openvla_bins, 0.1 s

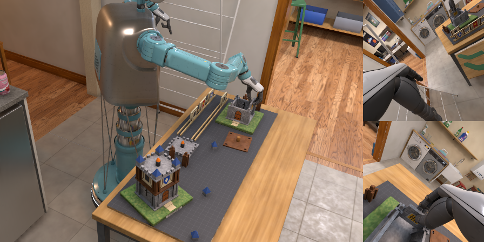R 351 -95 1796, -5 80 59, 88 32 -36, 4, tips 15 35 124, 24 54 126, 6 55 125. L -115 -539 2200, -8 82 57, -99 -10 2, 64, tips 15 8 124, 15 -100 126, 6 -43 74. Base. Camera 1059, 7 -82 -57

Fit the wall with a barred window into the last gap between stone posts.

127 136 133 128 128 128 0 128 128 128 128 128 128 128 128 128 128 128 128 128 128 128 170 128 128 128 128 128 128 128 128 128 128 128 128
